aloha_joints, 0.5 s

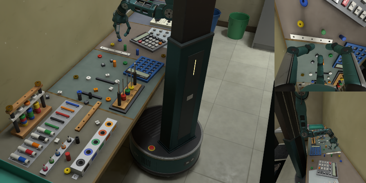R joints -31 -10 108 -16 -61 -153, 352 134 131, -1 1 -100, -99 -13 1, 37, tips 0 -27 153, 23 13 152, -23 13 153. Torso joints 829. Base. Camera -1043 999 1008, 63 -45 -63, -58 -82 0
[-0.544, -0.177, 1.885, -0.287, -1.073, -2.674, 0.25, 0.000, -0.027, 0.153, 0.023, 0.013, 0.152, -0.023, 0.013, 0.153, 0.829, 0.000, 0.000, 0.000]

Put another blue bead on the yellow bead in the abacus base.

[-0.232, 0.074, 1.466, -0.172, -0.860, -2.872, 0.25, 0.000, -0.027, 0.153, 0.023, 0.013, 0.152, -0.024, 0.013, 0.153, 0.829, 0.000, 0.000, 0.000]
